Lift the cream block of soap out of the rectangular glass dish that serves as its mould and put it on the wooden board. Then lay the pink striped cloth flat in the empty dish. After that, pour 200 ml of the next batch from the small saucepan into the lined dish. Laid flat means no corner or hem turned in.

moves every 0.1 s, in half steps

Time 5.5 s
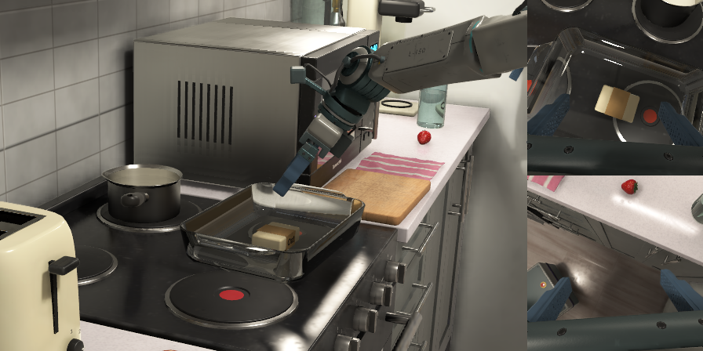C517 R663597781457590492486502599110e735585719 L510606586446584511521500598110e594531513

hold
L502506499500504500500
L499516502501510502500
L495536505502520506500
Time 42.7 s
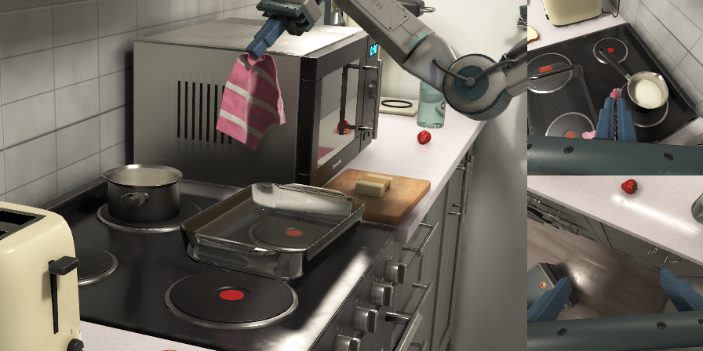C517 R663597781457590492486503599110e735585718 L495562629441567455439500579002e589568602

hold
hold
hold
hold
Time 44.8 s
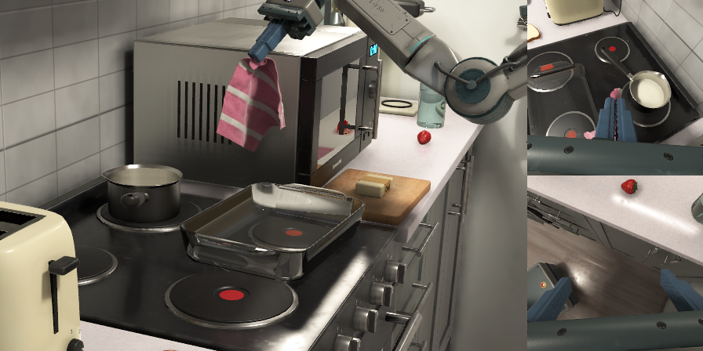C517 R663597781457590492486503599110e735585718 L496564627442567454438500578002e589569601

L537554453503494497500
L542560448503494497500
L543562445503494497500
L537558445501494498500
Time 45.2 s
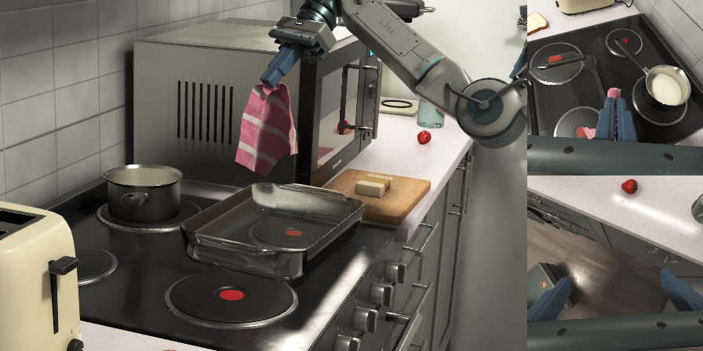C517 R663597781457590492486503599110e735585718 L503574619444569454436499577002e592576590

L529552445
L520544443
L516540442
L512538443
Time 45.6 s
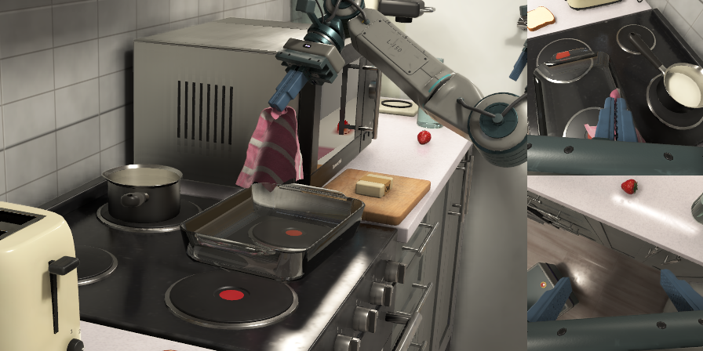C517 R663597781457590492486503599110e735585719 L506582610445569453435500576002e594580578

L509542446501500498500
L507548457
L504556468503500497500
L503562481503500497500
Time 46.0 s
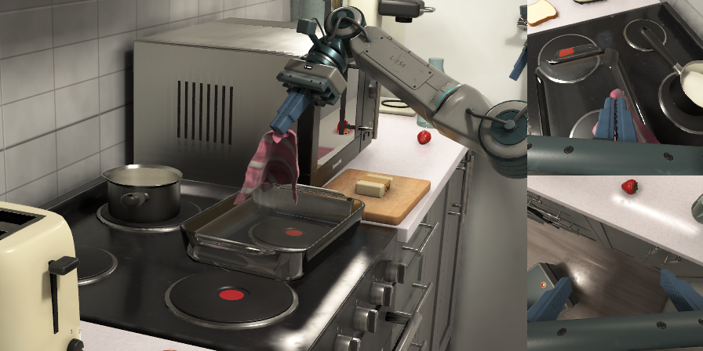C517 R663597781457590492486502599110e735585719 L506591603446570454435500576002e596581568

L501566489505500495500
L501568496505500495500
L500568500506500492500
L501568502508500492500
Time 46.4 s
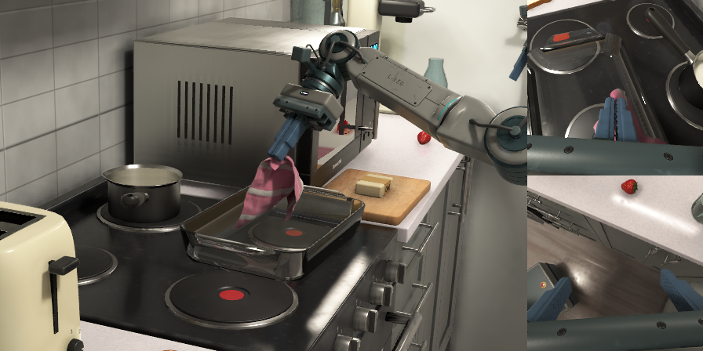C517 R663597781457590492486503599110e735585719 L506602602449573456435500576002e598583566

L502568499510500489500
L505562488510500491500
L509554473508500492500
L514544457507500494500
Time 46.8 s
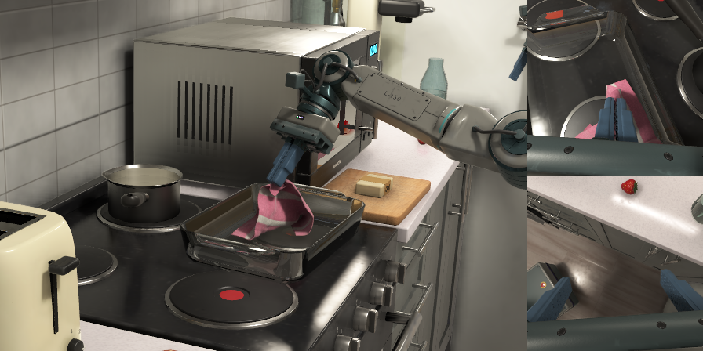C517 R662597781457590492486503599110e735585719 L506612601452578459435500576002e600584564

L517536446505500495500
L520530441505500495500
L521530439505500495500
L521528439505500495500
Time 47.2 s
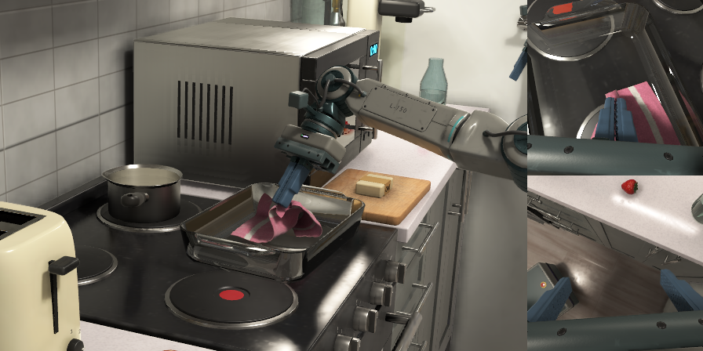C517 R663597781457590492486503599110e735585719 L509619591455580462435500576002e601582553

L521528439505500495500
L522528441505500495500
L522528441
L524526440503500495500
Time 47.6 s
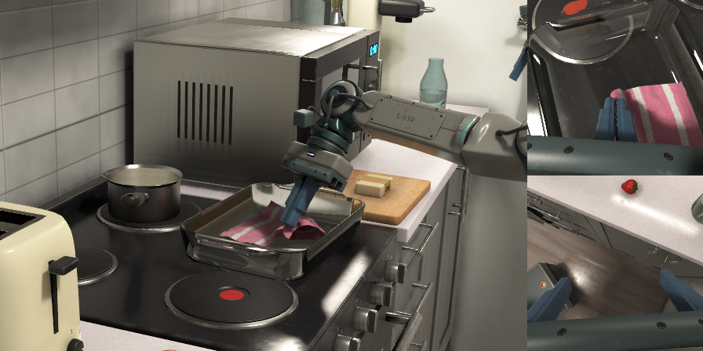C517 R663597781457590492486503599110e735585719 L512624581457583464435500576002e602578541

L524526440503498495500
L521524445505498495500
L517520454
L511512470
